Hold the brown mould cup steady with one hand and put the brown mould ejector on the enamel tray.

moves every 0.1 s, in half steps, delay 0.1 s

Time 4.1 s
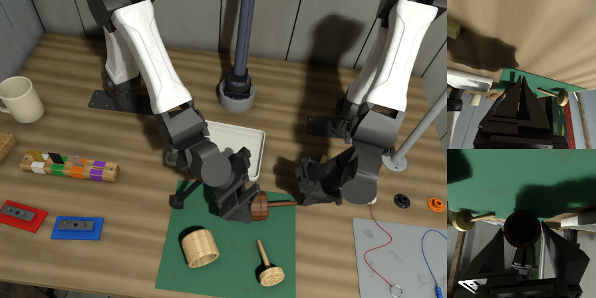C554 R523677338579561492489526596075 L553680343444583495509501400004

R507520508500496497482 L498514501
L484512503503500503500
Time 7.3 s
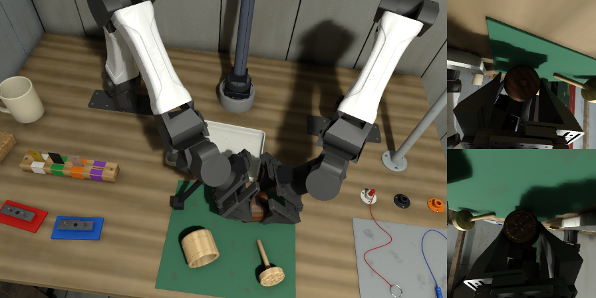C554 R523677338579560492489527596064 L528678340423563493509500400075

R496518517 L496498483497498500500
R481512514507498502500 L511514498505498493500
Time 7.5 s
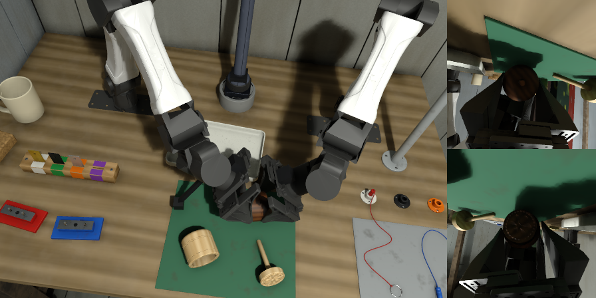C554 R523677338579560492489527596074 L528678339423563493509500400064

R465506512506498500500 L526528515511496488500
R455506509504498499500 L527532519512496487500
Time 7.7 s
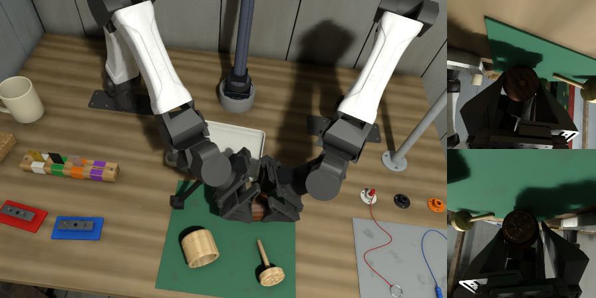C554 R523677339579561492489526596074 L528679339423563493509500400064

R455506509502496499500 L525532520512498487490
R464498507497496497500 L525532520
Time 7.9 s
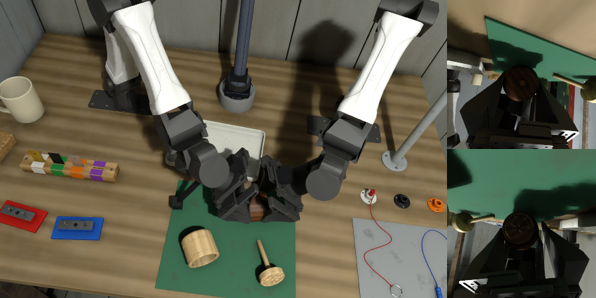C554 R521678338579561492490525596074 L528679339423564493510500400064

R480486504495494494500
R491482505
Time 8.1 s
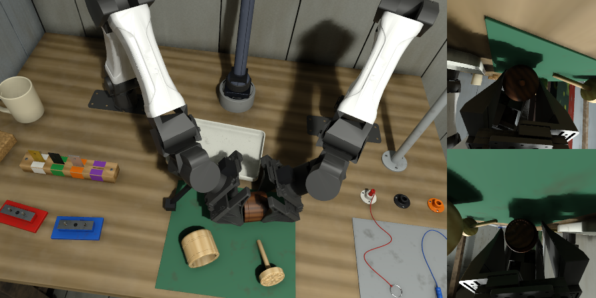C554 R517680338579561492491525596074 L528679339423564493510500400064

hold
R497482505495496494500
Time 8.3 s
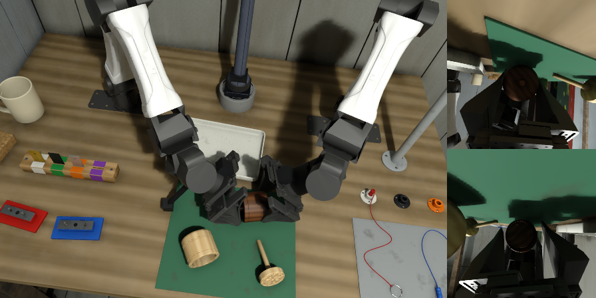C554 R516680338579561492490525596074 L528679339423564493510500400064

hold
hold
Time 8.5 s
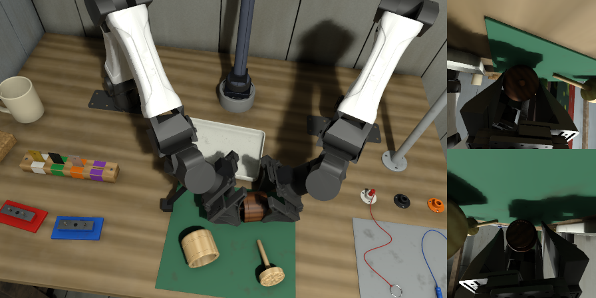C554 R516680338579560492490526596074 L528679339423564493510500400064

R502480496496496495467
R505480488
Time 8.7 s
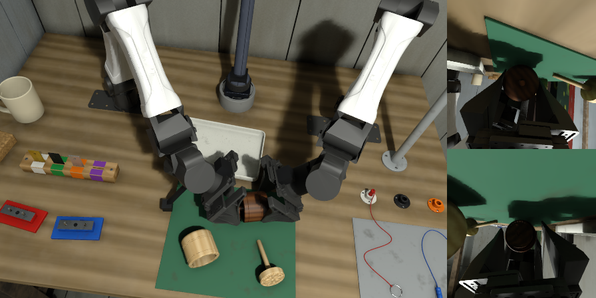C554 R516680338579561493490525596074 L528679339423564493510500400064

R507480486
R505484496
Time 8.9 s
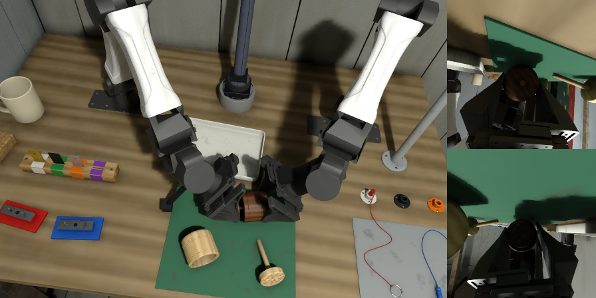C554 R516679337580560492490527596049 L528679339423564493509500400064

R495484504502496499500
R482484510
R469488513504496499490
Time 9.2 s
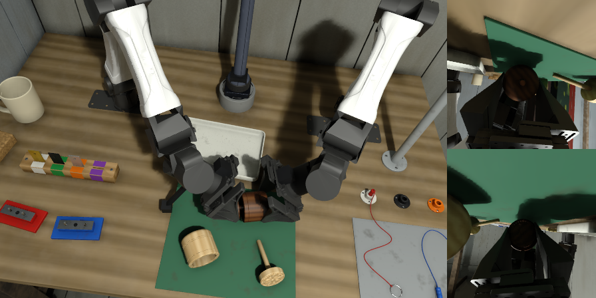C554 R516679337579560492490527596049 L528679339423564493509500400064

R459492514506498500500
R452492515
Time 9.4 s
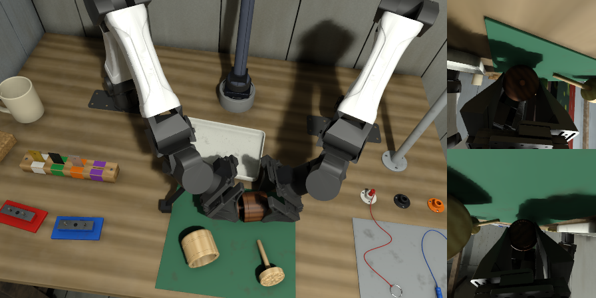C554 R515679337579560492490526596049 L528679339423564493509500400064

R448490510
R438476495497498508500
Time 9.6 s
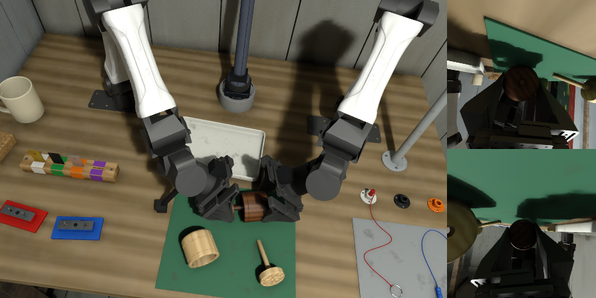C554 R512680337579561492490525596049 L528679339423564493509500400064

R428458480490500516500
R421446481487500527500
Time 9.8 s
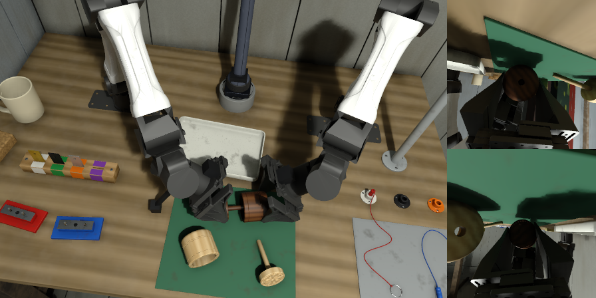C554 R509680336579561492490524596049 L528679339423564493509500400064

R417432487484498537500
R421424497483498536500
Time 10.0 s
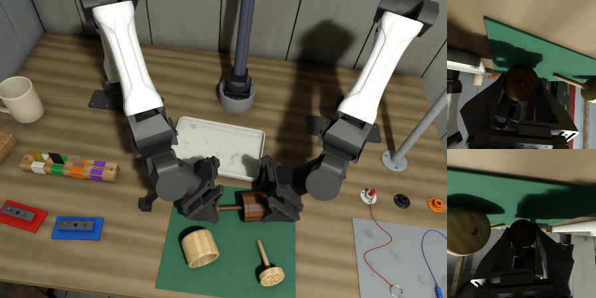C554 R503679336576565492490524597049 L528679339423564493509500400064

R425428514488498532500
R435448532497498524500
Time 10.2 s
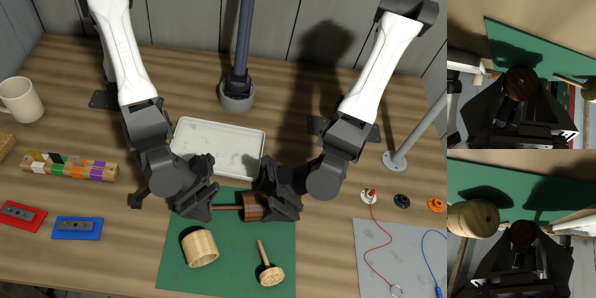C554 R499674334571569489488527595049 L528679339423564493509500400064

R446466538503498519500
R462478530
